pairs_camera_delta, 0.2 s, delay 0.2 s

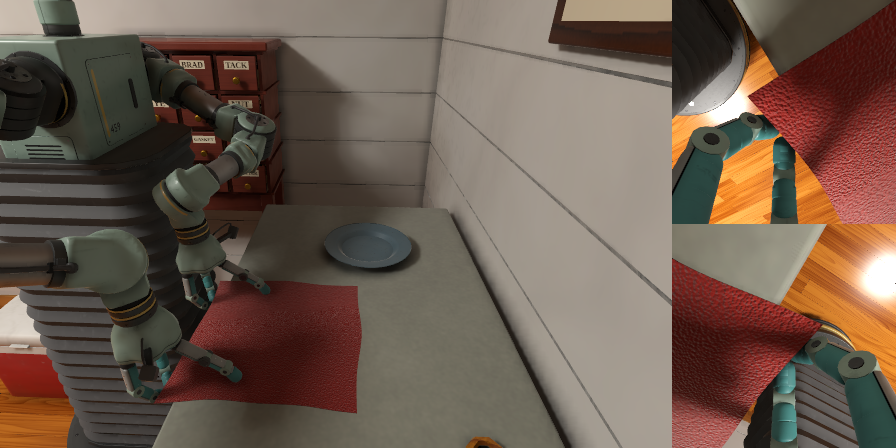R -265 257 610, 10 88 47, -99 7 9, 74, tips 0 -112 126, 10 6 146, -10 6 146. L -253 157 798, 10 88 46, 99 -7 -8, 74, tips 0 112 126, 10 -6 146, -10 -6 147. Camera 500, 1 -88 -47

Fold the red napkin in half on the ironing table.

R: position x=+25 y=-19 z=-12 rotation rx=+0.1 ry=+0.1 rz=-0.1 grip=-1 thumb thumb_x=+0 thumb_y=+0 thumb_z=+0 index index_x=+0 index_y=+0 index_z=+0 middle middle_x=+0 middle_y=+0 middle_z=+0 | L: position x=+23 y=-21 z=-12 rotation rx=+0.1 ry=+0.0 rz=+0.1 grip=+1 thumb thumb_x=+0 thumb_y=+0 thumb_z=+0 index index_x=+0 index_y=+0 index_z=+0 middle middle_x=-1 middle_y=+0 middle_z=+0
